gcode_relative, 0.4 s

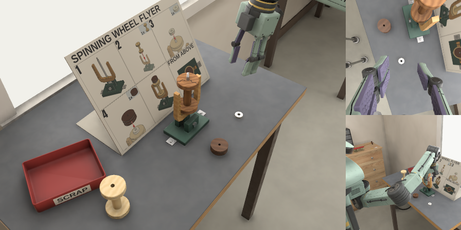R 673 -193 208, 9 20 -98, 94 -35 1, 49. Base. Camera 409 510 763, 40 -58 -72, -83 -56 -1

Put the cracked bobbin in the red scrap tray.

G91 G1 X49.3 Y57.8 Z42.0 A7.1 B-2.5 C-10.1 S75.9
